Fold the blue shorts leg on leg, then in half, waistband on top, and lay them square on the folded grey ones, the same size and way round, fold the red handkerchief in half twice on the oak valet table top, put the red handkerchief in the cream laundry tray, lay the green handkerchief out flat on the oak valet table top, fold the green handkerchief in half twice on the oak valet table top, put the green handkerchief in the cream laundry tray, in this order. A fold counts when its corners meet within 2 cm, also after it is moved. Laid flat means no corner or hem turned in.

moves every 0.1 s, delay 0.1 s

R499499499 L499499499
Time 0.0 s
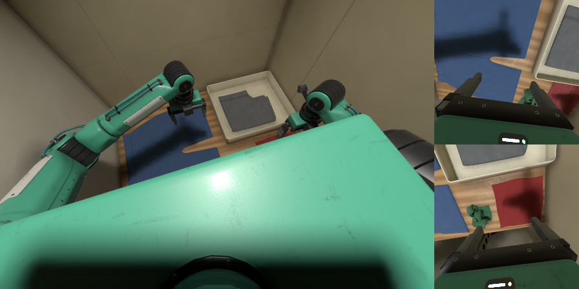C565 R576642327501600500595499532110e628623259 L473642344500600499595500531110e399607292 E482566

E508498
E528492
E558484
E591474
E621466
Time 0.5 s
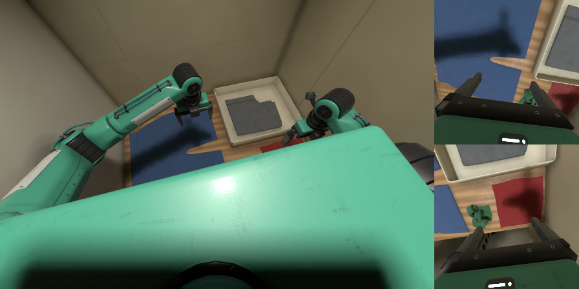C563 R588642315500600500598500518110e629623241 L488643346500600499598500518110e408607304 E490564

E644460
E657456
E661455
E654456
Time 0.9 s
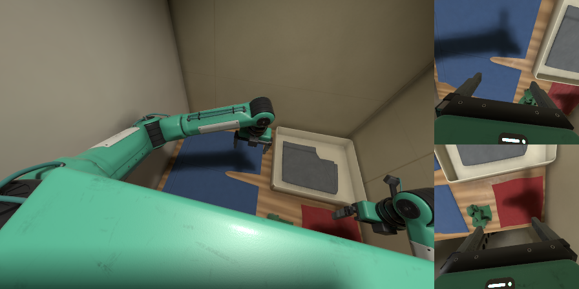C554 R617645250500600500592500460110e610626165 L552646331499600500592500460110e462610342 E524554

E638461
E613468
E581477
hold
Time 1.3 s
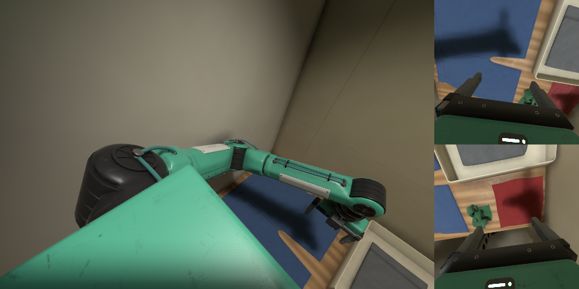C545 R611648187500600500560500420110e562629117 L595648291499600500559500419110e522613345 E554546

R498499500
hold
L498499500
hold
